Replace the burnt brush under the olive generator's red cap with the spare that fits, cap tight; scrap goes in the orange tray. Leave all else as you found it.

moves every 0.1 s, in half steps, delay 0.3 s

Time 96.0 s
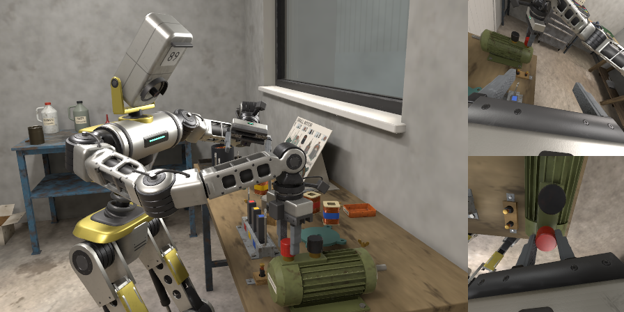C514 R528612462500600500550500414035e458571452 L508572535493546411403475495110e505580648

R501498502500392500500
R500498500500390500500
R500498500500390500500
R500498500500388500500
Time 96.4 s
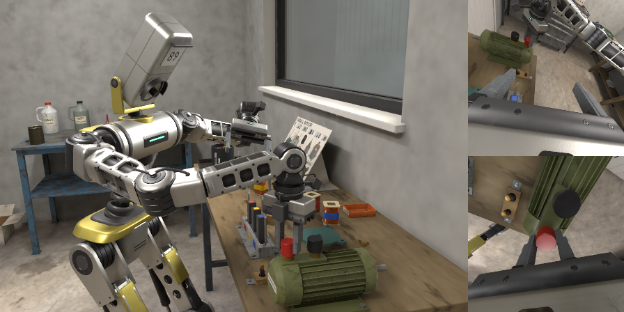C514 R528612462500600500581500442035e458570452 L508572535493546411403475495110e505580648

R501498502500388500500
R501498502500390500500
R501498502500390500500
R501498502500390500500
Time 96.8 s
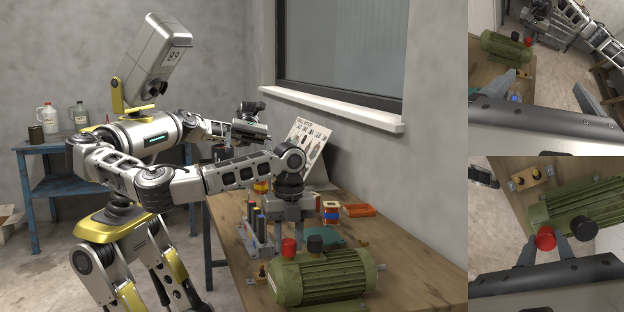C514 R528612462500600500598501520035e457568451 L508572535493546411403475495110e505580648

R501498502500388500500
R501498502500388500500
R501498502500390500500
R501498502500390500500
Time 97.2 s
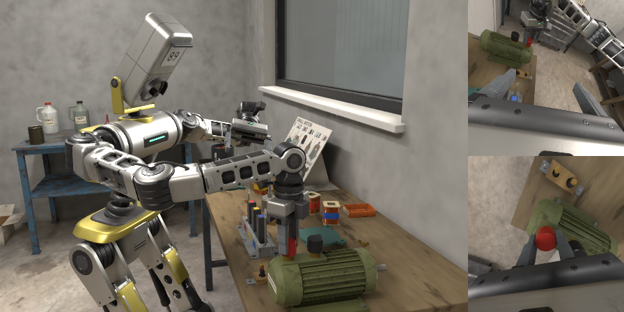C514 R528611462500600499553501585035e457567451 L508572535493546411403475495110e505580648

R501498502500388500500
R501498502500388500500
R501498502500390500500
R501498502500390500500
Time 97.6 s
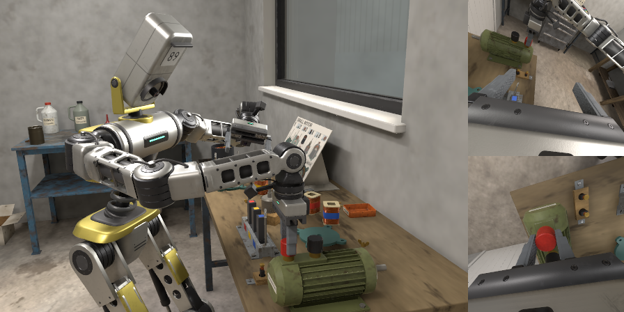C514 R528611462500600499474501597035e457566450 L508572535493546411403475495110e505580648

R501498502500390500500
R501498502502390499500
R501498502502388499500
R501496502500388500500
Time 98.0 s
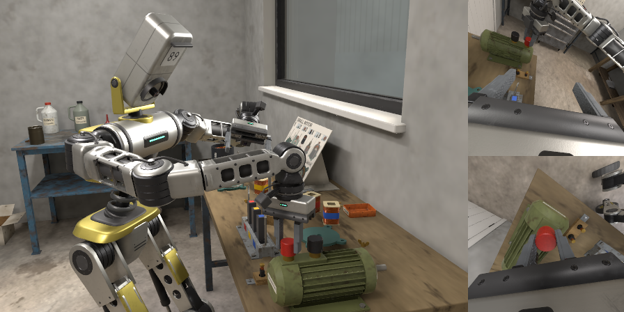C514 R528611462500600500412500547035e457564450 L508572535493546411403475495110e505580648

R501496502500390500500
R501496502500390500500
R501496502500390500500
R499496503500390500500
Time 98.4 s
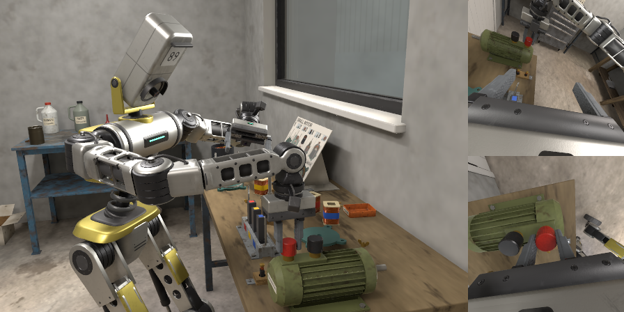C514 R528611462500600500405500467035e457563450 L508572535493546411403475495110e505580648

R499496503500388500500
R499496503500396500500
R499496503500434500500
hold
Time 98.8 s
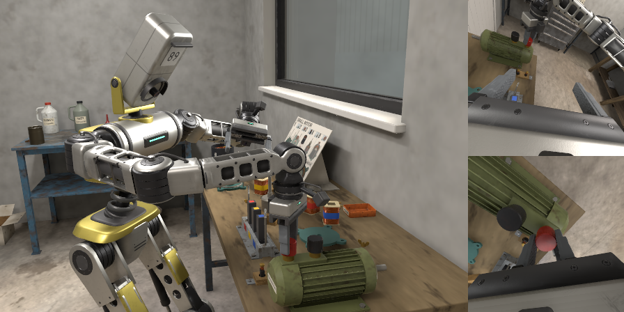C514 R528611462500600500459500409035e457563450 L508572535493546411403475495110e505580648

hold
hold
R501496502500500500511
hold
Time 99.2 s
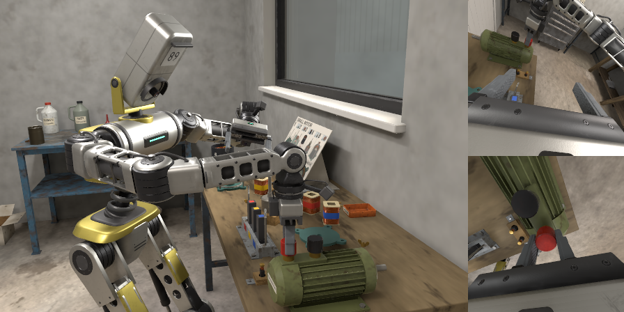C514 R528611462500600500497500400035e457562450 L508572535493546411403475495110e505580648

hold
hold
R499502498500526500500
R497502499500568500500
R500502500500598500500
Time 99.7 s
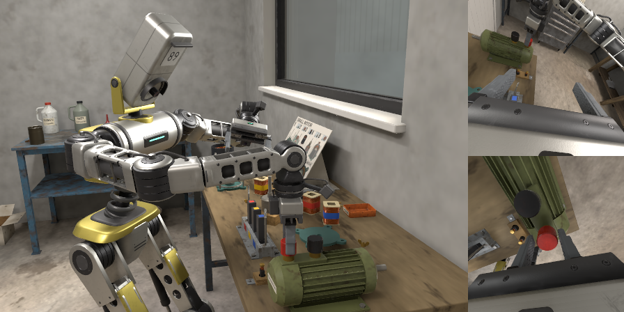C514 R528611462500600500498500400046e457562450 L508572536493546411403475495110e505580648

R500500500500610500500
R500500500500612500500
R499500498500610500500
R500502500502610499500
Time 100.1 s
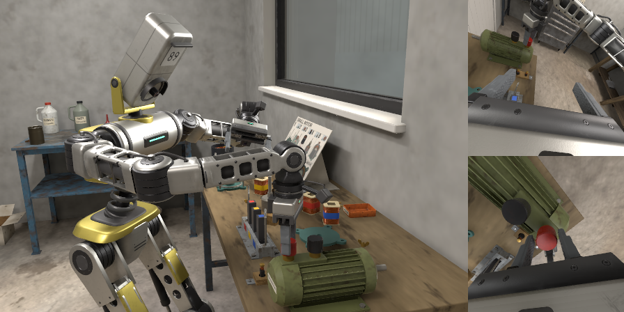C514 R528611462500600500457500410046e457562450 L508572535493546411403475495110e505580648

R500502500502610499500
R500500500500610500500
R500500500500610500500
R500500500500610500500e504510503
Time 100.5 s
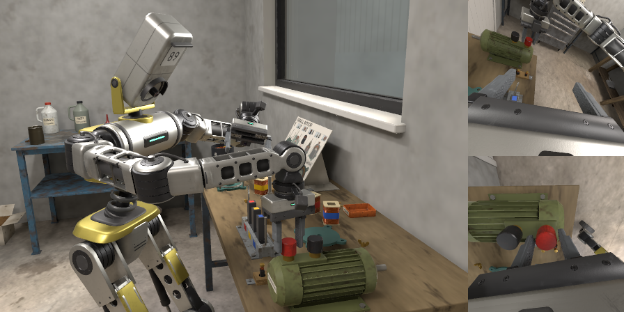C514 R528611462501600500404501470046e457563450 L508572535493546411403475495110e505580648

R500502500500610500500
R500500500500612500500
R500500500500612500500
R500500500500610500500
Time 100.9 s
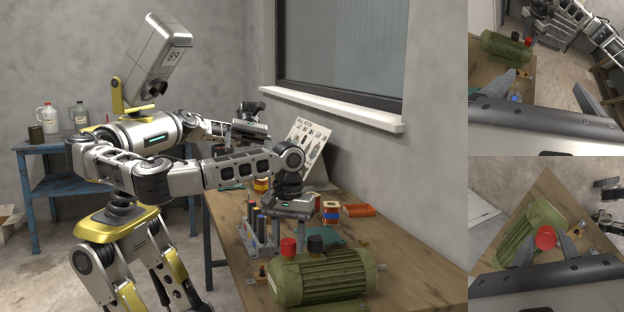C514 R528611462501600500413501549046e457564450 L508572535493546411403475495110e505580648

R500502500500610500500
R500500500500610500500
R500500500500610500500
R500500500500610500500
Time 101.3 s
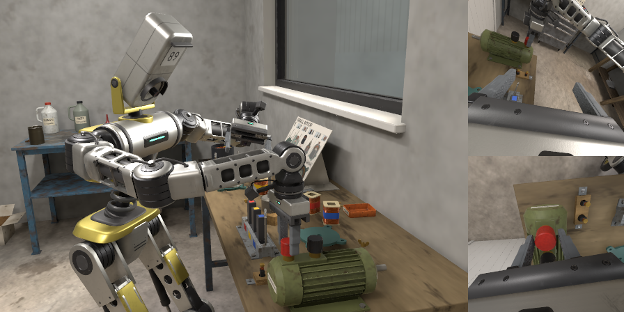C514 R528611462500600499477501597046e457565450 L508572535493546411403475495110e505580648

R500500500500610500500
R500500500500610500500
R500502500500610500500
R500502500500586500500
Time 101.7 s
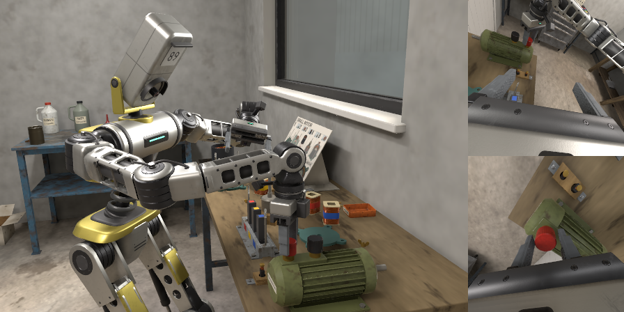C514 R528611462500600499555501584046e457566451 L508572535493546411403475495110e505580648

R500500500500544500500
hold
hold
R500500500500498500460
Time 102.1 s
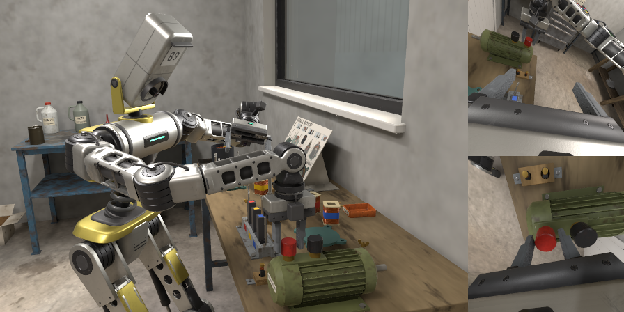C514 R528611462500600499597500524046e457567451 L508572535493546411403475495110e505580648

R500500500500500500460
R500500500500500500465
hold
R500500500500474500500
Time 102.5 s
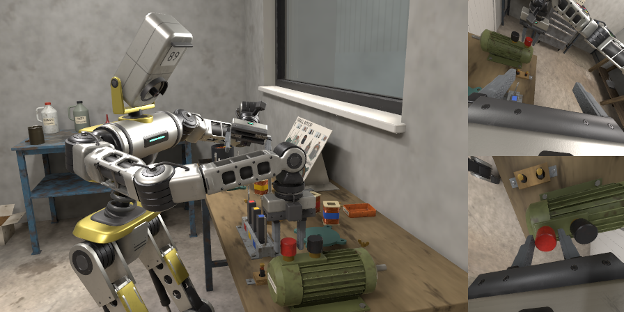C514 R528611462500600499598501518035e457567451 L508572535493546411403475495110e505580648

R501500502500432500500
R501500502500400500500
R501500502500390500500
R501500502500390500500
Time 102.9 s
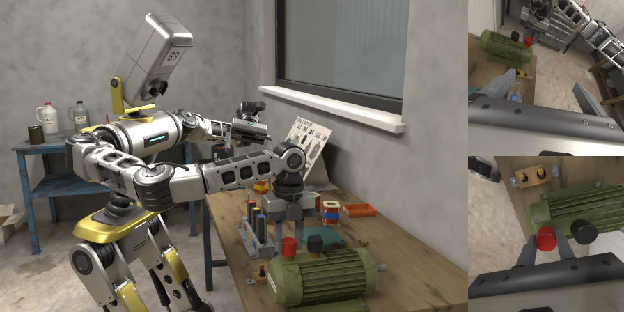C514 R528611462500600499597500525035e457567451 L508572535493546411403475495110e505580648

R501498502500390500500
R501498502500388500500
R501498502500388500500
R501498502500388500500
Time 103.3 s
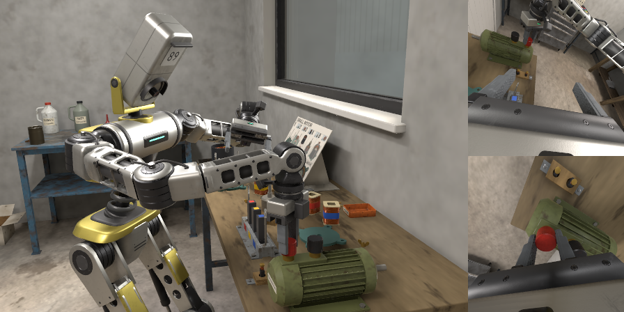C514 R527611462500600499552501585035e457566450 L508572535493546411403475495110e505580648

R501498502500388500500
R501498502500388500500
R501498502500388500500
R501498502500388500500
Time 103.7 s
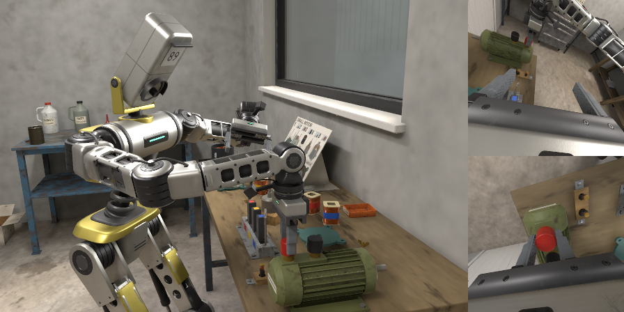C514 R527611462500600500473501596035e457565450 L508572535493546411403475495110e505580648

R501498502500390500500
R502498504500390500500
R502496504500388500500
R502496504500388500500
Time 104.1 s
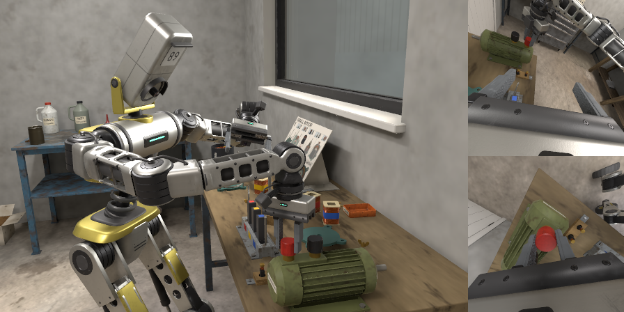C514 R528611462500600500411500545035e457564450 L508572535493546411403475495110e505580648

R501496502500388500500
R499496503500388500500
R499496503500388500500
R499496503500390500500
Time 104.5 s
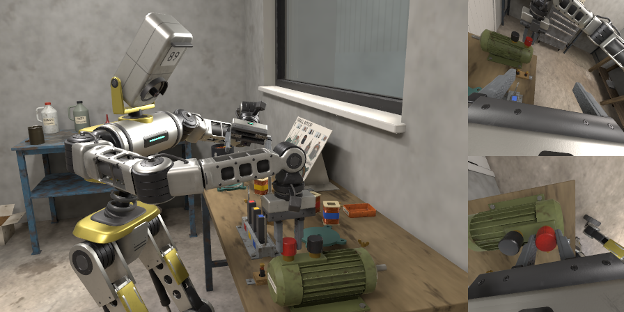C514 R528611462500600500406500466035e457563450 L508572535493546411403475495110e505580648

R499496503500390500500
R499496503500412500500
R499496503500456500500
hold
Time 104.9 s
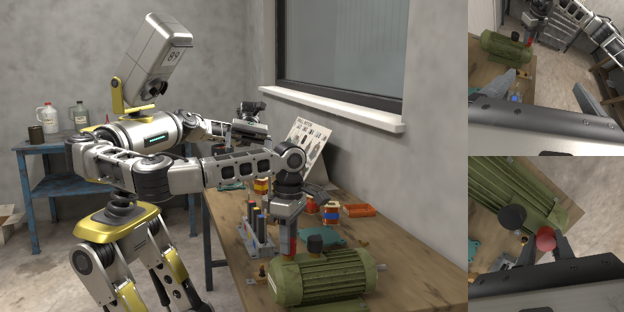C514 R528611462500600500461500408035e457562450 L508572535493546411403475495110e505580648

hold
R500500500500500500500
hold
hold
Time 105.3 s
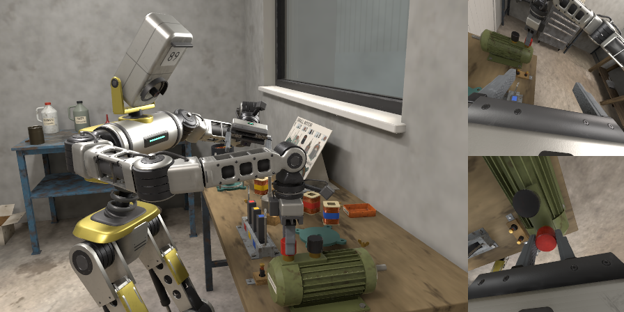C514 R528611462500600500500500400035e457562450 L508572535493546411403475495110e505580648

hold
R500500500500500500511
hold
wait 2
R500500500500504500500
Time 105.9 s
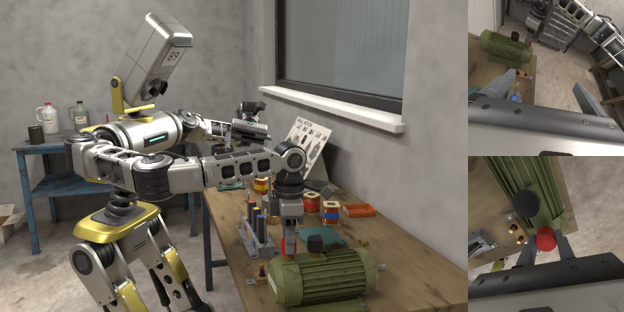C514 R528611462500600500500500400040e457562450 L508572535493546411403475495110e505580648

R498498501500538500500
R498496501500582500500
R500498500500606500500
R500500500500610500500
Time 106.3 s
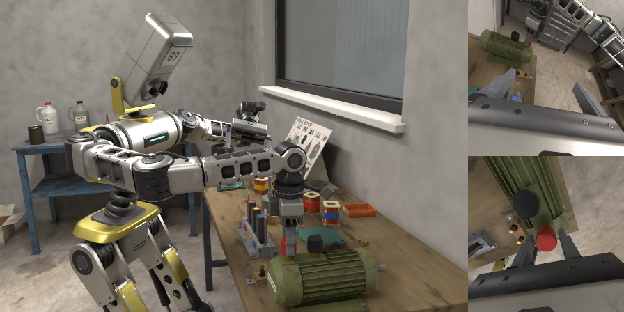C514 R528611462500600500496500400046e457562450 L508572535493546411403475495110e505580648

R500500500500610500500
R500500500500610500500
R500500500500612500500
R500502500500612500500
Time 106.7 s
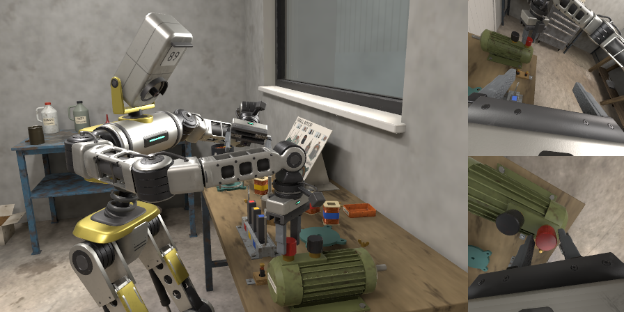C514 R528611462500600500428500431046e457562450 L508572535493546411403475495110e505580648

R500500500500610500500
R500500500500610500500
R500500500500612500500
R500502500500612500500
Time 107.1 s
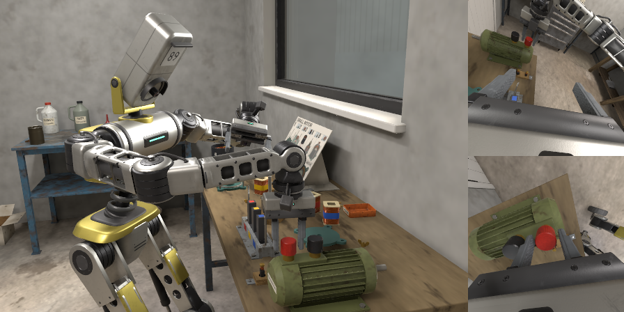C514 R528611462500600500400500506046e457563450 L508572535493546411403475495110e505580648

R500502500500610500500
R500500500500610500500
R500500500500612500500
R500500500500612500500
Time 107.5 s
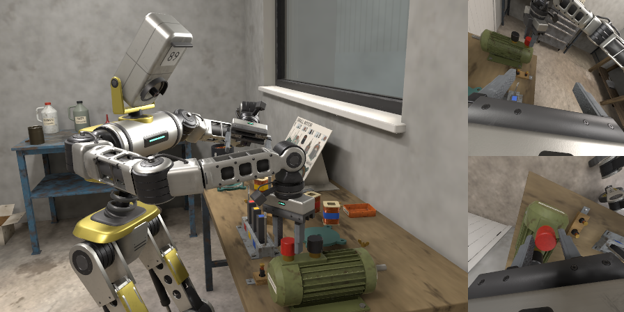C514 R528611462500600500436500577046e457563450 L508572535493546411403475495110e505580648

R500500500500610500500
R500500500498610501500
R500500500498610501500
R500500500500612500500
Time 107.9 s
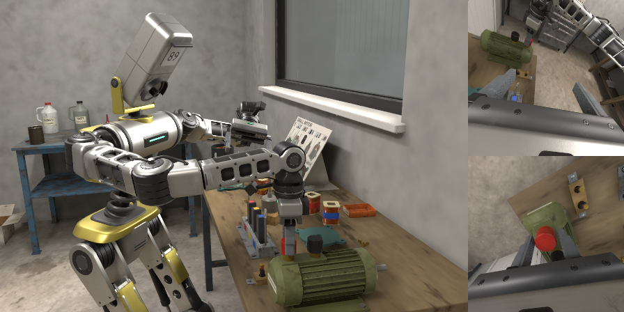C514 R528611462500600500513500599046e457564450 L508572535493546411403475495110e505580648

R500502500500612500500
R500502500500608500500
R500500500500574500500
R500500500500530500500
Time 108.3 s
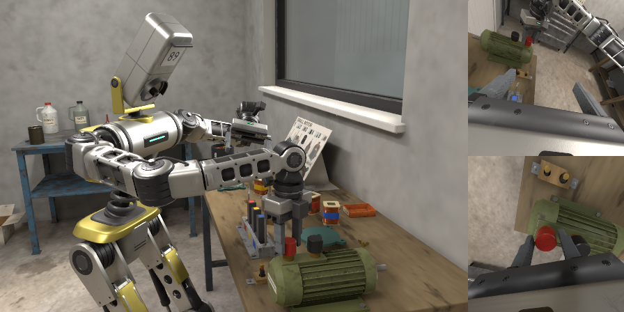C514 R527611462500600500581500558046e457565450 L508572535493546411403475495110e505580648

R500500500500506500500
R500500500500500500460
R500500500500500500460
R500500500500500500465
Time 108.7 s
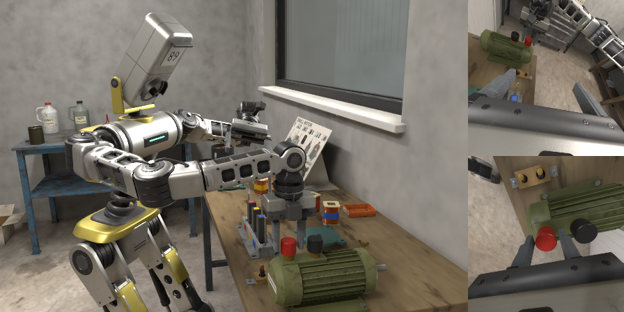C514 R528611462500600500598500518046e457565450 L508572535493546411403475495110e505580648

hold
R500500500500496500500
R500500500500462500500
R500500500500420500500
R500500500500396500500
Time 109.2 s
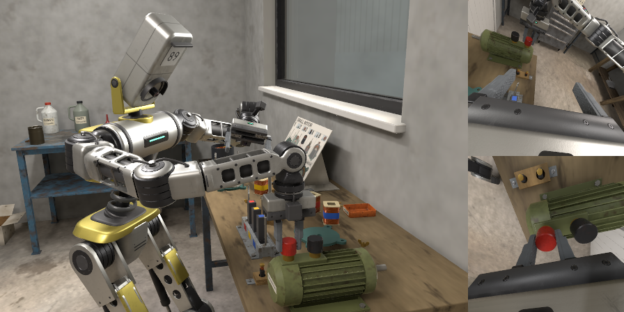C514 R528611462500600500598500518034e457565450 L508572535493546411403475495110e505580648

R500500500500390500500
R500498500500388500500
R500498500500388500500
R500498500500388500500
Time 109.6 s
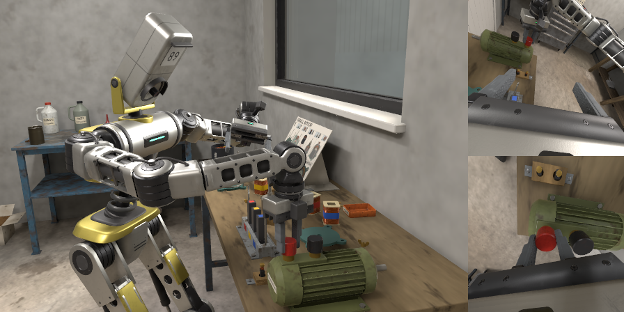C514 R528611462500600500578500562034e457565450 L508572535493546411403475495110e505580648

R501498502500390500500
R501498502500390500500
R501498502500388500500
R501498502500388500500
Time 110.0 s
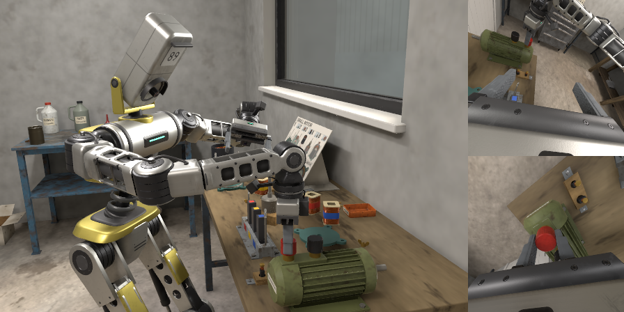C514 R527611462500600500507500600034e457564450 L508572535493546411403475495110e505580648

R501498502500388500500
R501498502500388500500
R501498502502388499500
R501496502502390499500
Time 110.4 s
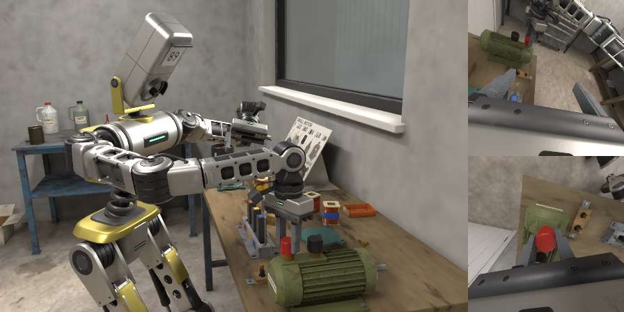C514 R528611462500600500432500573034e457563450 L508572535493546411403475495110e505580648

R501496502500390500500
R501496502500388500500
R499496503502388499500
R499496503502388499500
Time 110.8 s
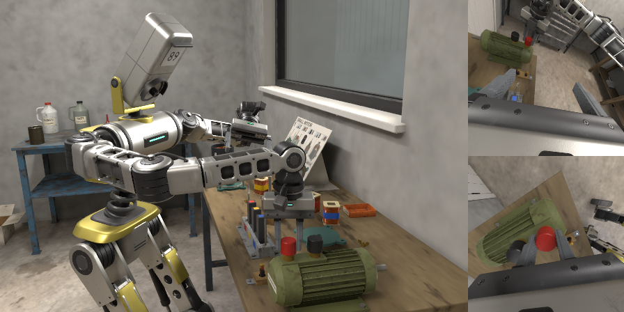C514 R528611462500600500400500500034e457562450 L508572535493546411403475495110e505580648

R499496503500390500500
R499496503500390500500
R499496503502392499500
R499496503500424500500
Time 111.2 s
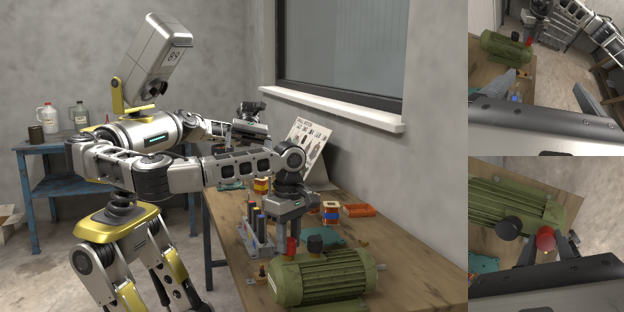C514 R528611462500600500432500427034e457562450 L508572535493546411403475495110e505580648

R499496503500468500500
hold
hold
R500500500500500500500
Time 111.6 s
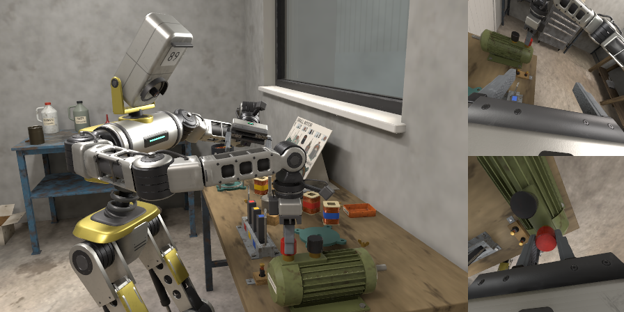C514 R528611462500600500497500400034e457561450 L508572535493546411403475495110e505580648

hold
hold
hold
R498500501500502500512
hold
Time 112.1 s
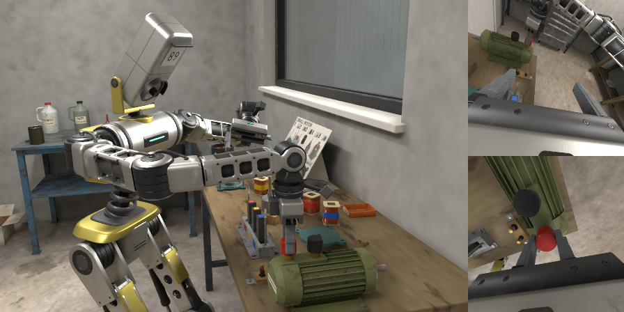C514 R528611462500600500500500400034e457561450 L508572535493546411403475495110e505580648

R500500500500500500500
hold
R500500500500510500500
R500498500500552500500
R500498500502590499500
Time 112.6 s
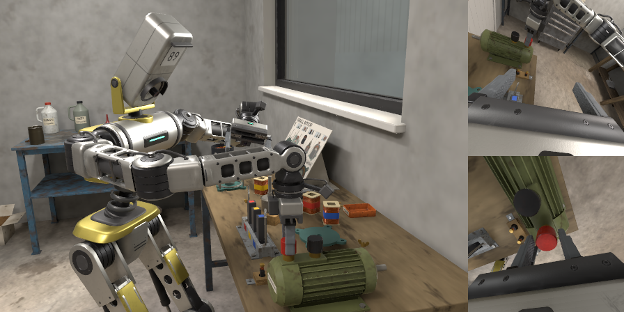C514 R528611462500600500500500400046e457561450 L508572535493546411403475495110e505580648

R500498500502608499500
R500500500501610502500
R500500500501610502500
R500500500500612500500
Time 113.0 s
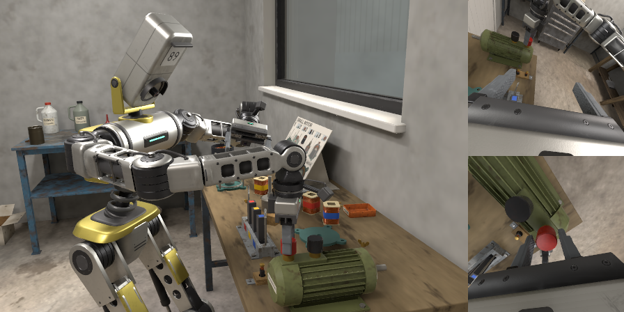C514 R528610462500600500466500406046e457561450 L508572535493546411403475495110e505580648

R499500498500612500500
R500500500500610500500
R500500500500610500500
R500500500500612500500
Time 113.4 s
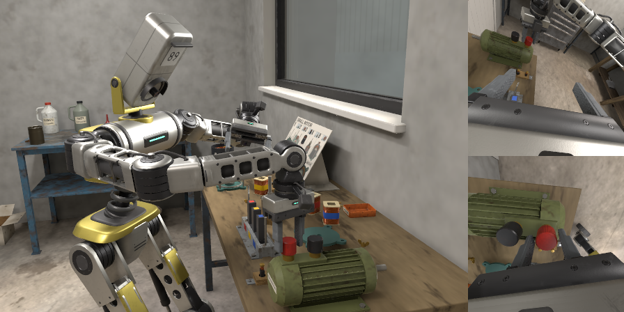C514 R528610462500600501408500461046e457562450 L508572535493546411403475495110e505580648

R500500500500612500500
R500502500500610500500
R500502500500610500500
R500500500500612500500
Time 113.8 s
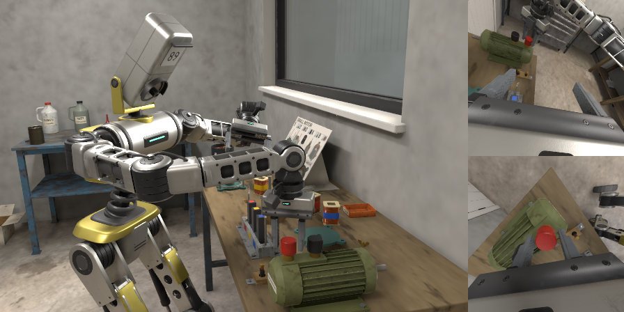C514 R528610462501600500409500541046e457562449 L508572535493546411403475495110e505580648

R500500500500612500500
R500500500500610500500
R500500500500610500500
R500500500500612500500
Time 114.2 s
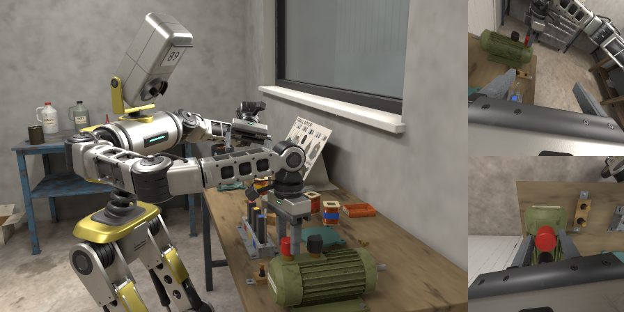C514 R528611462501600500468500595046e457563450 L508572535493546411403475495110e505580648

R500502500500612500500
R500502500500610500500
R500500500500610500500
R500500500500600500500
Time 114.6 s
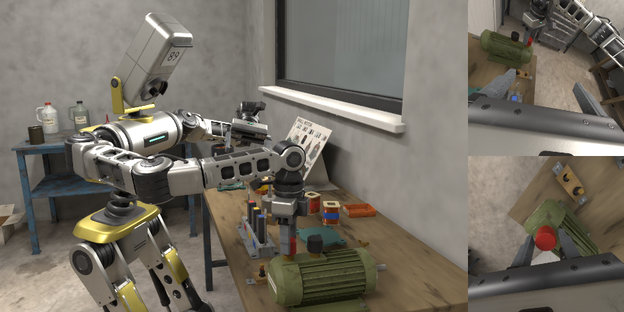C514 R528611462500600499548500588046e457563450 L508572535493546411403475495110e505580648

R500500500500562500500
hold
hold
R500500500501500502460
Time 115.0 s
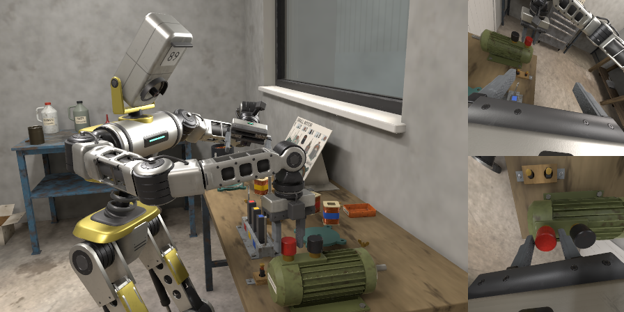C514 R528611462500600499596500528046e457564450 L508572535493546411403475495110e505580648

R500500500500500500460
R500500500500500500465
hold
R501500502500490500500
